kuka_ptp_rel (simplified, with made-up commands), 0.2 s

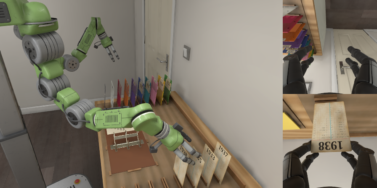R joints 67 2 46 65 60 -94 -104, 425 -679 177, 67 -26 -70, 37 93 0, 74, tips 18 -47 147, 18 43 146, -18 40 147, -18 -41 147. L joints 8 10 49 82 118 165 -5, 589 217 288, 39 -15 -91, 35 94 0, 94, tips 18 55 147, 18 -55 147, -18 -55 147, -18 54 147. Torso joints 796. Base. Camera -48 -1060 719, 50 73 -46, 82 -57 -1

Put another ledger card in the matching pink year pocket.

R: PTP_REL {A1 -3.34, A2 -4.94, A3 4.55, A4 4.79, A5 -0.96, A6 -3.05, A7 6.17}
R: GRIP(59.2)
L: GRIP(94.1)
